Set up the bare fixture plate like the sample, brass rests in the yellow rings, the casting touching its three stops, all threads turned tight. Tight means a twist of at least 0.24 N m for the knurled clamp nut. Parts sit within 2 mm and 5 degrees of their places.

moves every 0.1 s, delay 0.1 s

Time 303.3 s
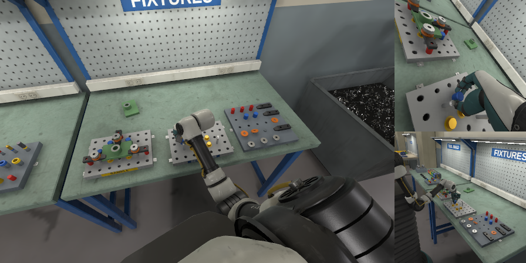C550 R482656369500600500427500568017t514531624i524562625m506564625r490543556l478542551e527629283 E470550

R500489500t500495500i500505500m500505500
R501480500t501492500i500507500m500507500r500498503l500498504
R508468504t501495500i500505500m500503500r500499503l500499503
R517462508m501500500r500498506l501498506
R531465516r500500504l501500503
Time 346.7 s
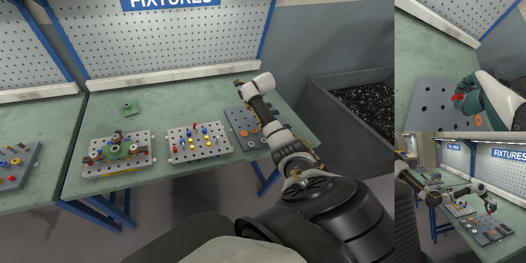C550 R566642413500600500527500596012t515533624i524558625m506560625r490543556l478542551e568605311 E470550

R466497455
R466498455
R466499455
R466500456
R466500456
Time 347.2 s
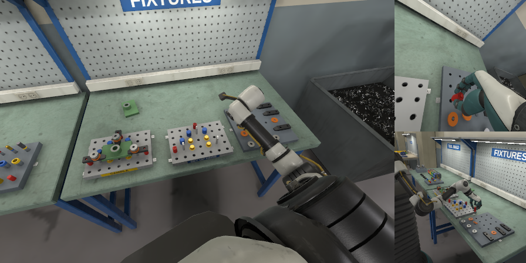C550 R549641390500600500527499596012t515533624i524558625m506561625r490543556l478542551e575612296 E470550

R468502458
R470504462
R475508469
R480510476t501513496i498494498m500492497
R489511486t501511497i499495498m500493497
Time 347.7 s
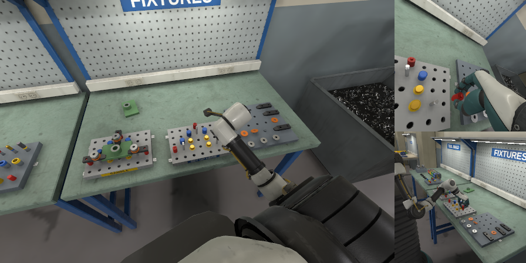C550 R534644372500600500527500596012t515533624i524558625m506561625r490543556l478542551e565624283 E470550

R495511494t501510497i499496498
R499510499
R499508500i499496499m499494498
R499504500
hold
